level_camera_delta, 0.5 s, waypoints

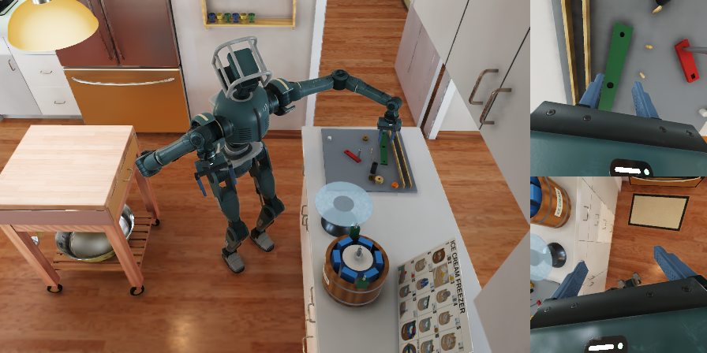R -173 1135 1010, 27 91 -32, -92 15 -35, 110. L 613 1403 1568, -2 99 -12, -99 0 15, 48. Base. Camera 1507, 0 73 68, 100 0 0

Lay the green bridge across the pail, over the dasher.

R500500500 L512550521498502500500 B500500500
